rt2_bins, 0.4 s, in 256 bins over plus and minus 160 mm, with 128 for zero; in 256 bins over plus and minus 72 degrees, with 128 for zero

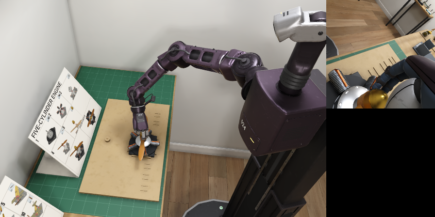R 379 -344 105, 1 -1 -100, -2 100 -1, 23, tips 12 20 104, 20 55 105, 5 56 105, -8 35 48, -18 33 44. Base. Camera 549 476 1179, -20 -65 -73, -97 24 5

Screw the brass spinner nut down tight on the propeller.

0 129 128 128 128 128 101 230 128 128 128 128 128 128 128 128 128 128 128 128 128 128 128 128 128 128
